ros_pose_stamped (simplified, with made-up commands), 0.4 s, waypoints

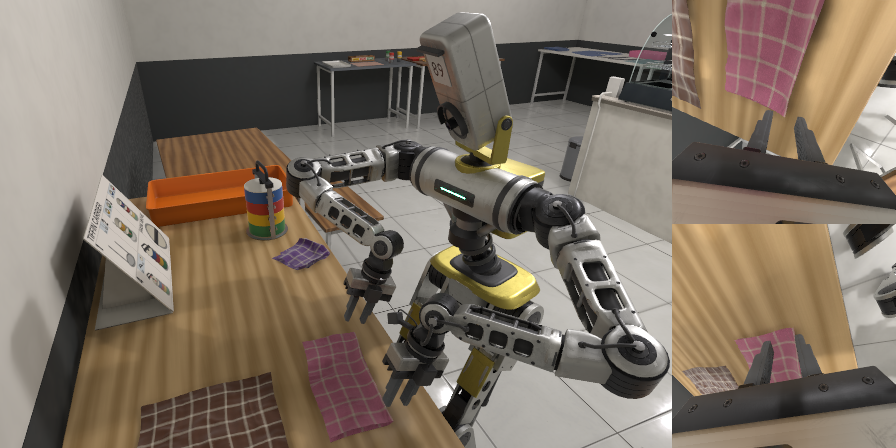R 345 -57 57, 31 -13 -94, -85 40 -34, 31. L 423 182 56, 32 -10 -94, -91 24 -34, 31. Base. Camera 848 592 760, -50 -73 -48, -82 57 0
right_pose: {position: {x: 0.3452, y: -0.0566, z: 0.0566}, orientation: {x: -0.531, y: 0.830, z: -0.139, w: 0.099}}
right_gripper: {position: 0.0312}
left_pose: {position: {x: 0.4229, y: 0.1824, z: 0.0556}, orientation: {x: -0.601, y: 0.781, z: -0.139, w: 0.099}}
left_gripper: {position: 0.0314}
base: {forward: 0.0000, left: 0.0000, turn_left: 0.000}

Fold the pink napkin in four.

right_pose: {position: {x: 0.3467, y: -0.0662, z: 0.0633}, orientation: {x: -0.479, y: 0.871, z: -0.085, w: 0.066}}
right_gripper: {position: 0.0372}
left_pose: {position: {x: 0.4136, y: 0.1824, z: 0.0619}, orientation: {x: -0.666, y: 0.738, z: -0.084, w: 0.063}}
left_gripper: {position: 0.0344}
